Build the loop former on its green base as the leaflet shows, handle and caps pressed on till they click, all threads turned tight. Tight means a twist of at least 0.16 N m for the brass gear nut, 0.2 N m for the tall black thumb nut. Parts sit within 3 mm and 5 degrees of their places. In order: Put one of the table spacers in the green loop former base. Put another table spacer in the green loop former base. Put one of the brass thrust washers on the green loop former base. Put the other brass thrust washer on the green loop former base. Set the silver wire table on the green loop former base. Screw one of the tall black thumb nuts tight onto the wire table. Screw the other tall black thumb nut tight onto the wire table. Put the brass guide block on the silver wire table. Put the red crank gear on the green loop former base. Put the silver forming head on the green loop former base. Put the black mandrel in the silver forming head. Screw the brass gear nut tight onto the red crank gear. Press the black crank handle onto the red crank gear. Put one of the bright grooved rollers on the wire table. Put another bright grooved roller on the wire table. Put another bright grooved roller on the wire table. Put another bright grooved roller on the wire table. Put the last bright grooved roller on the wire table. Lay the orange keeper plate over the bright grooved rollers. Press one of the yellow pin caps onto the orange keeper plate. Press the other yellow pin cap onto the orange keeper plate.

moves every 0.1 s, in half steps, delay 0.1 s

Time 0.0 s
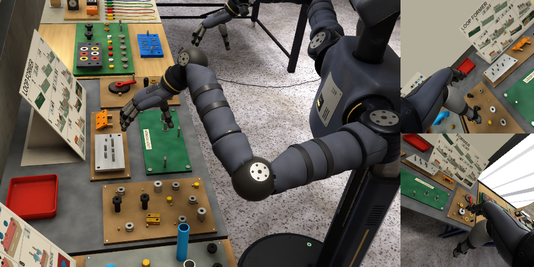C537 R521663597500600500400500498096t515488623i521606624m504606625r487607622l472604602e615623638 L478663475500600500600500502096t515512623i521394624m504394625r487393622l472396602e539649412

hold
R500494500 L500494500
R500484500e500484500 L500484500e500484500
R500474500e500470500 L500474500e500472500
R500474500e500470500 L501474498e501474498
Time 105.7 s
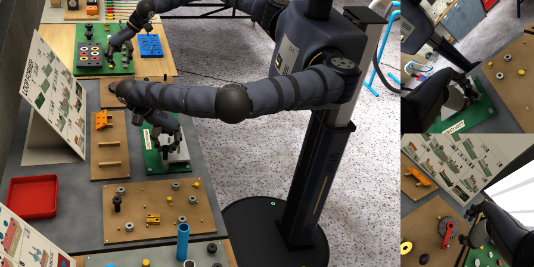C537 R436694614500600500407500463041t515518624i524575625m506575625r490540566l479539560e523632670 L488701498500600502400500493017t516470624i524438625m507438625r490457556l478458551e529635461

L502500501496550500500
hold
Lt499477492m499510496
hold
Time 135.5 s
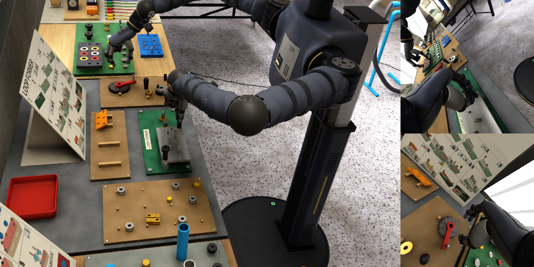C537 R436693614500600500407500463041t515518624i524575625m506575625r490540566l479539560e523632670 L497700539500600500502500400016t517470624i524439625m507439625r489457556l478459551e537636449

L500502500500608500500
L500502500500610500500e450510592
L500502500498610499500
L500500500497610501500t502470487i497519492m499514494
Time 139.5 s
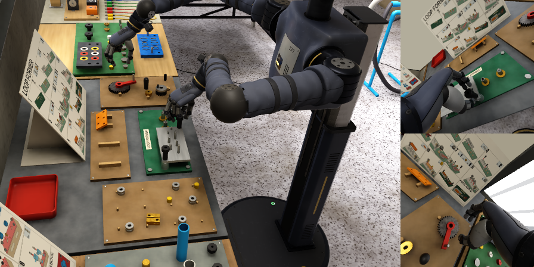C537 R437694614500600500407500463041t515518624i524575625m506575625r490540566l479539560e523632670 L497700539500600501593500536030t515476624i524431625m507431625r490460566l479461559e527638467

Re501498498 L502500501496392498500e472448597
L502498501499390497500e482454584
Re500498500 L500496500499392497500e490516559
L501498498499426497500
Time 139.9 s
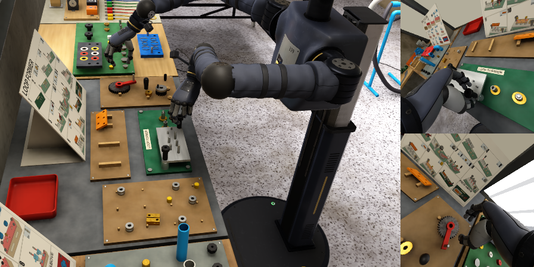C537 R437694614500600500407500463041t515518624i524575625m506575625r490540566l479539560e523632670 L497701539499600501540499592030t515476624i524431625m507431625r490460566l479461559e521632486

L503504497499470497500
hold
L502500501500500500500
Lt500498500i500502500m499503500
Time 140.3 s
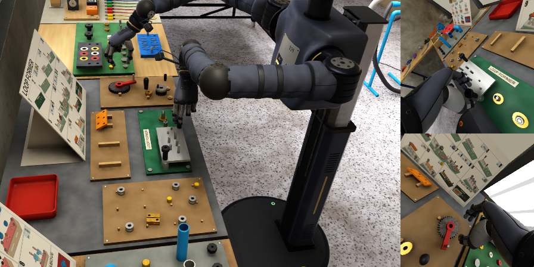C537 R436694614500600500407500463041t515518624i524575625m506575625r490540566l479539560e523631670 L497700538500600500508500600030t515476624i524431625m507431625r490460566l479461559e521637490

L500500500500502500500t500496500i500505500m499505500
L500500500500506500500t500496500m500505500
L501500498500506500500t499496500i500505500m500505500
L501500498500508500500t499496500i500505500m500504500
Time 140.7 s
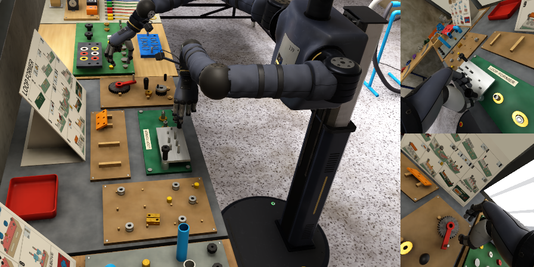C537 R436694614500600500407500463041t515518624i524575625m506575625r490540566l479539560e523631670 L497700539500600500510500600023t516473624i524435625m506435625r490460566l479461559e521637490

L500500500500524500500t500497499i499501499m500502499
L500500500500544500500t501485496i498506498m500506497r500499498l500500499e502460490
L500500500500572500500t502474490i498511496m499511494r500500497l500500497
L500498500500596500500t503470488i498515495m499514494l501500497e511450455
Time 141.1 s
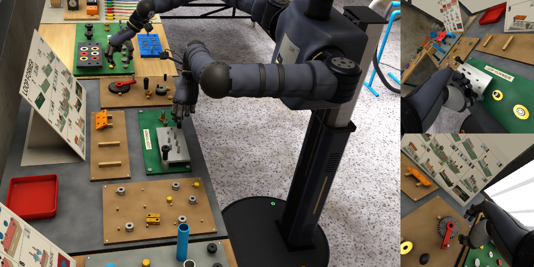C537 R436694614500600500407500463041t515518624i524575625m506575625r490540566l479539560e523632670 L497701539500600500528500596019t516471624i523437625m506437625r490460566l479461559e521633488

L498498499500608500500r500500497
L499498497500610500500t502471488i498515495m500515494r500500497l501499498
L499498497500610500500m500514494l500500498
L498498499500610500500t501472488i498513495m500513494r500500497l500500498
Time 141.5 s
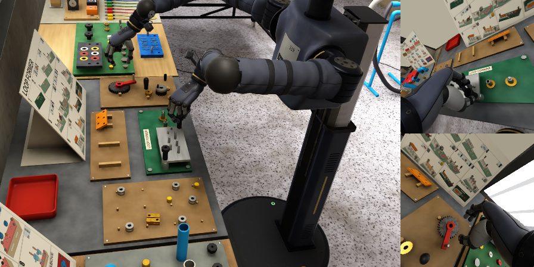C537 R437693614500600500407500463041t515518624i524575625m506575625r490540566l479539560e523631670 L497701539500600500591500542016t517469624i524438625m505439625r490460562l479460555e526623472

L498498499502610501500t501474490i498512496m500511495l500500498e546482409
L498498499503610499500t500476491i498511496m501510495r500499497l500499498
L498500499501604498500t500477492i498510497m501509496l500499498e542474438
L500500500501596498500t499479492r500499498l500499498
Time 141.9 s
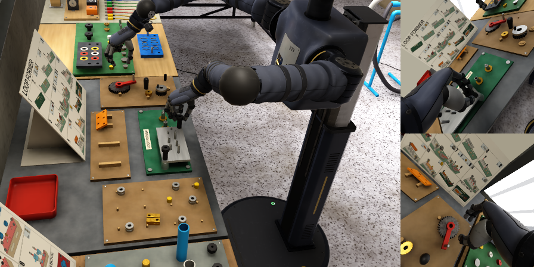C537 R437693614500600500407500463041t515518624i524575625m506575625r490540566l479539560e523631670 L497701538501600499596499473016t516470624i524438625m505439625r490460559l479460553e532620458

L500500500502582501500t499480493i498509497m500509496r500499498e518452493
L500500500503560499500l500499499
L500500500503542499500r500499499
L498500499500536500500t500479493i498511497m499511496r499499499e499466523
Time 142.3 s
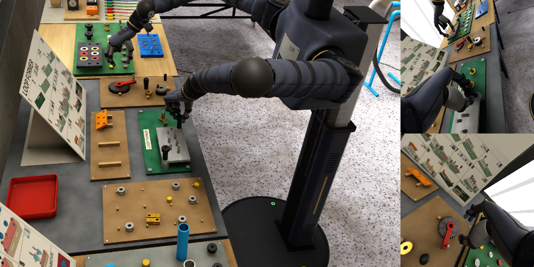C537 R436694614500600500407500463041t515518624i524575625m506575625r490540566l479539560e523631670 L498701538500600499564499423016t515469624i524438625m506437625r490459557l478459551e537611455

L498498499500536500500t501478492i498511496r499498499e499500502
L497500501500536500500t501477492m500511495
L498500499500540500500t501477492e504584454
L498500499500554500500t501477492i499509497m500509496e504618454
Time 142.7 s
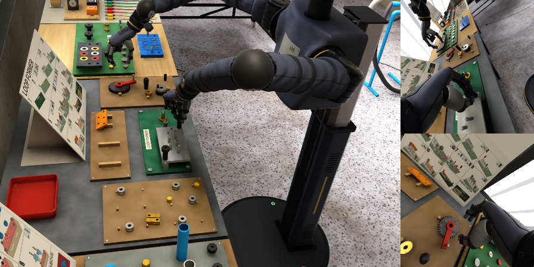C537 R437693614500600500407500463041t515518624i524575625m506575625r490540566l479539560e523631670 L497701539500600500542500409016t515470624i523439625m506439625r490457556l478458551e537611456

L498500499500566500500e498628475
Re500498500 L498500499500576500500e491614501
L500500500500590500500
L500500500500604500500
